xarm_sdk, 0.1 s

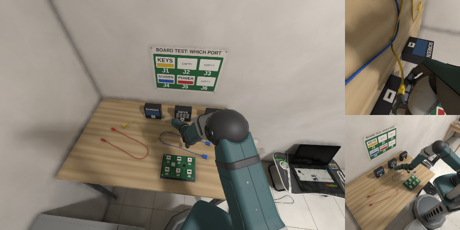R 471 513 52, 82 17 -55, -20 98 1, 5, tips 17 32 107, 18 60 109, 6 45 62. Base. Head 38 51. Camera 0 220 783, 50 39 -77, 61 -79 0
arm.set_servo_cartesian([471.0, 513.4, 51.5, 179.4, 56.4, -169.2])
arm.set_gripper_position(44)
arm.move_thumb(16.8, 32.3, 106.6)
arm.move_index(18.5, 59.8, 108.7)
arm.move_middle(6.4, 44.8, 62.1)
base.move(0.0, 0.0, 0.0)
head.move(37.9, 50.6)

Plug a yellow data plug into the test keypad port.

arm.set_servo_cartesian([470.7, 513.5, 51.3, 179.4, 56.4, -169.2])
arm.set_gripper_position(0)
arm.move_thumb(16.8, 36.7, 103.6)
arm.move_index(19.9, 51.2, 104.0)
arm.move_middle(6.3, 44.8, 62.0)
